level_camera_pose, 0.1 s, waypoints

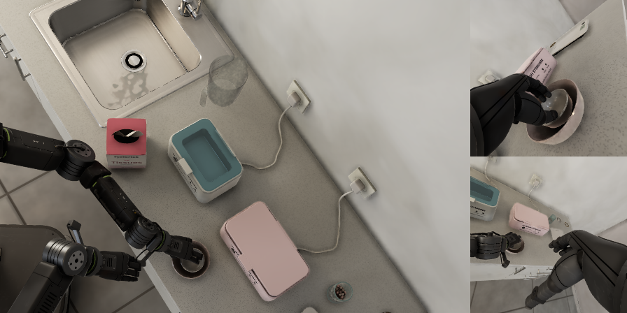R -66 1420 218, 0 100 0, 100 0 1, 81, tips 13 -10 103, 18 89 104, 3 90 105, -11 90 102, -24 88 86. L 127 1752 293, 30 95 -7, -93 31 21, 27, tips 12 -33 104, 18 -73 106, 3 -73 105, -9 -36 47, -18 -35 43. Camera 1793, 15 93 33, 99 -16 0
R483855305500600500600500501081t500500500i500500500m500500500r500500500l500500500 L532938323530595493407531521027t500500500i500500500m500500500r500500500l500500500

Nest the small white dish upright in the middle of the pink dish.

L530937323530595493407531521027t500499500i501501500m501500500l500501501
